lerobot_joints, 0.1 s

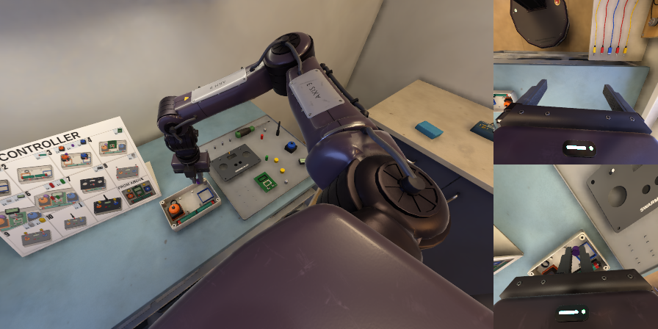R joints 98 38 -118 92 -66 5 6, 502 -212 64, 0 -1 -100, -68 -73 1, 14. L joints 151 67 -139 136 -82 20 137, 337 279 232, 0 0 -100, 24 97 0, 110. Torso joints 758. Base. Head -46 52. Camera 108 -54 643, 43 -45 -78, -72 -70 0
{"right_j1.pos": 97.7, "right_j2.pos": 38.5, "right_j3.pos": -118.4, "right_j4.pos": 92.5, "right_j5.pos": -66.5, "right_j6.pos": 4.7, "right_j7.pos": 6.5, "right_grip.pos": 13, "left_j1.pos": 150.6, "left_j2.pos": 67.4, "left_j3.pos": -138.6, "left_j4.pos": 136.4, "left_j5.pos": -82.2, "left_j6.pos": 20.4, "left_j7.pos": 137.1, "left_grip.pos": 100, "t1.pos": 758.0, "forward.pos": 0.0, "left.pos": 0.0, "turn_left.pos": 0.0, "pan.pos": -45.8, "tilt.pos": 51.6}

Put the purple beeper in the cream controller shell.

{"right_j1.pos": 97.6, "right_j2.pos": 28.7, "right_j3.pos": -119.1, "right_j4.pos": 88.3, "right_j5.pos": -64.5, "right_j6.pos": 7.4, "right_j7.pos": -5.6, "right_grip.pos": 0, "left_j1.pos": 150.4, "left_j2.pos": 67.5, "left_j3.pos": -138.7, "left_j4.pos": 136.4, "left_j5.pos": -82.0, "left_j6.pos": 20.1, "left_j7.pos": 137.1, "left_grip.pos": 100, "t1.pos": 759.8, "forward.pos": 0.0, "left.pos": -0.1, "turn_left.pos": 0.0, "pan.pos": -45.8, "tilt.pos": 51.6}
